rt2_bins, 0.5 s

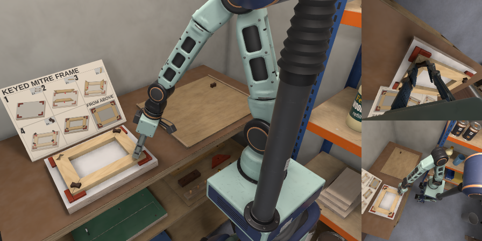R 392 240 78, 27 28 -92, -71 70 0, 29. Base. Camera -281 518 732, 65 -46 -60, -60 -80 -4

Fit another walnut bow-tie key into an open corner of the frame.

0 128 128 129 128 128 128 172 128 128 128
